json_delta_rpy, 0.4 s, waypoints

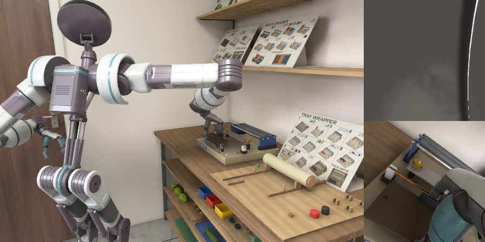R 502 -565 911, 0 -1 -100, 59 -81 1, 57, tips 22 5 153, 21 109 154, 9 56 78. L 154 340 845, -36 -28 -89, -25 95 -19, 93, tips 21 -1 153, 30 -115 154, 6 -115 154. Base. Camera -1045 -809 1397, 93 27 -24, 28 -96 -2

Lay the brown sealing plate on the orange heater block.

{"right": {"position": {"x": -1.2, "y": 0.5, "z": -5.9}, "rotation": {"roll": 0.0, "pitch": 0.0, "yaw": 0.5}, "grip": 0.35, "thumb": {"thumb_x": 0.0, "thumb_y": 31.0, "thumb_z": -2.0}, "index": {"index_x": 3.1, "index_y": -31.8, "index_z": -2.9}, "middle": {"middle_x": 0.0, "middle_y": 0.0, "middle_z": -0.1}}, "left": {"position": {"x": -0.1, "y": 0.1, "z": -0.1}, "thumb": {"thumb_x": 0.2, "thumb_y": -0.3, "thumb_z": -0.4}, "index": {"index_x": -0.1, "index_y": 0.3, "index_z": -0.3}, "middle": {"middle_x": 0.0, "middle_y": -0.2, "middle_z": 0.0}}}
